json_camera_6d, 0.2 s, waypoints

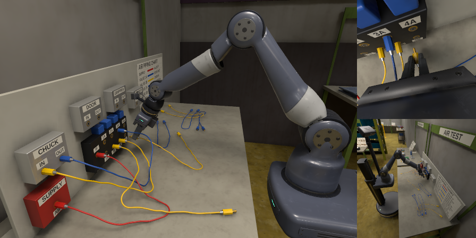R -172 67 857, -48 77 42, 22 -36 91, 13. Base. Camera 458, 0 -93 -37
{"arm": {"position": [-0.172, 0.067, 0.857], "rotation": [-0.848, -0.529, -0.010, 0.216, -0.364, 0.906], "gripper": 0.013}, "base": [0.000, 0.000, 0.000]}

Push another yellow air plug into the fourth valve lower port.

{"arm": {"position": [-0.171, 0.066, 0.858], "rotation": [-0.849, -0.528, -0.009, 0.216, -0.364, 0.906], "gripper": 0.000}, "base": [0.000, 0.000, 0.000]}
